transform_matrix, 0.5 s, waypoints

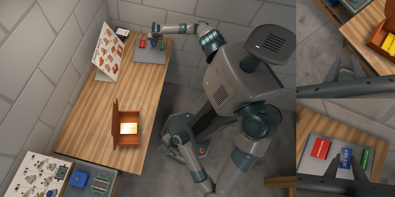R 187 -795 66, -9 -33 -94, -96 27 0, 39. L 434 173 157, 33 4 -94, 43 -89 11, 36. Base. Camera 614 305 1329, -15 -40 -90, -96 28 4
right matrix: -0.248 -0.964 -0.093 0.187 -0.906 0.265 -0.331 -0.795 0.344 0.002 -0.939 0.066; gripper: 0.039
left matrix: 0.840 0.434 0.326 0.434 0.445 -0.895 0.044 0.173 0.310 0.108 -0.944 0.157; gripper: 0.036
base: 0.000 0.000 0.000

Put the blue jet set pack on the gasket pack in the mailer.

right matrix: 0.122 -0.991 0.046 0.304 -0.933 -0.130 -0.336 -0.626 0.339 -0.002 -0.941 0.102; gripper: 0.037
left matrix: 0.840 0.434 0.326 0.434 0.445 -0.894 0.042 0.173 0.309 0.110 -0.945 0.157
